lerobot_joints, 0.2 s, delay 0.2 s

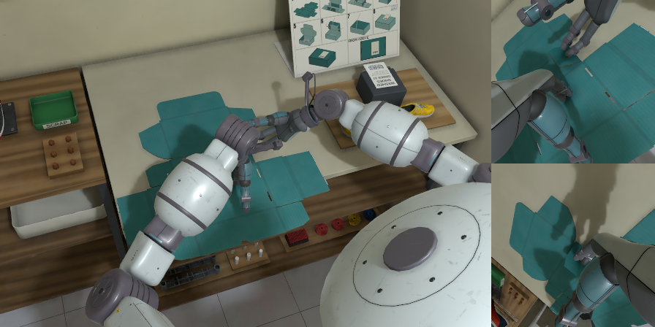R joints 78 45 -61 84 100 -55 109, 820 -113 906, 9 99 -13, 24 -15 -96, 119, tips 21 -14 152, 30 128 154, 6 130 155. L joints 72 17 -53 96 40 -104 48, 677 -34 853, -44 5 -90, -89 10 44, 119, tips 21 14 152, 30 -130 154, 6 -128 155. Torso joints 465. Base. Camera -12 283 1995, 54 -26 -80, -35 -94 7
{"right_j1.pos": 78.2, "right_j2.pos": 44.9, "right_j3.pos": -61.3, "right_j4.pos": 84.1, "right_j5.pos": 100.2, "right_j6.pos": -54.6, "right_j7.pos": 108.6, "right_grip.pos": 100, "right_thumb_x.pos": 21.4, "right_thumb_y.pos": -13.8, "right_thumb_z.pos": 151.8, "right_index_x.pos": 29.7, "right_index_y.pos": 128.1, "right_index_z.pos": 154.1, "right_middle_x.pos": 5.6, "right_middle_y.pos": 129.8, "right_middle_z.pos": 154.6, "left_j1.pos": 72.0, "left_j2.pos": 17.1, "left_j3.pos": -52.5, "left_j4.pos": 95.8, "left_j5.pos": 40.2, "left_j6.pos": -103.7, "left_j7.pos": 48.2, "left_grip.pos": 100, "left_thumb_x.pos": 21.4, "left_thumb_y.pos": 13.7, "left_thumb_z.pos": 151.9, "left_index_x.pos": 29.9, "left_index_y.pos": -129.7, "left_index_z.pos": 153.6, "left_middle_x.pos": 6.0, "left_middle_y.pos": -128.0, "left_middle_z.pos": 154.7, "t1.pos": 464.6, "forward.pos": 0.0, "left.pos": 0.0, "turn_left.pos": 0.0}

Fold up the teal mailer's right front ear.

{"right_j1.pos": 73.9, "right_j2.pos": 54.9, "right_j3.pos": -58.8, "right_j4.pos": 92.3, "right_j5.pos": 104.5, "right_j6.pos": -53.1, "right_j7.pos": 105.5, "right_grip.pos": 100, "right_thumb_x.pos": 21.2, "right_thumb_y.pos": -13.5, "right_thumb_z.pos": 151.9, "right_index_x.pos": 29.7, "right_index_y.pos": 129.9, "right_index_z.pos": 154.0, "right_middle_x.pos": 5.7, "right_middle_y.pos": 130.6, "right_middle_z.pos": 154.6, "left_j1.pos": 71.7, "left_j2.pos": 16.7, "left_j3.pos": -52.4, "left_j4.pos": 94.1, "left_j5.pos": 41.6, "left_j6.pos": -104.2, "left_j7.pos": 47.6, "left_grip.pos": 100, "left_thumb_x.pos": 21.4, "left_thumb_y.pos": 13.5, "left_thumb_z.pos": 151.9, "left_index_x.pos": 29.9, "left_index_y.pos": -129.6, "left_index_z.pos": 153.6, "left_middle_x.pos": 5.7, "left_middle_y.pos": -138.2, "left_middle_z.pos": 154.7, "t1.pos": 464.8, "forward.pos": 0.0, "left.pos": 0.0, "turn_left.pos": 0.0}
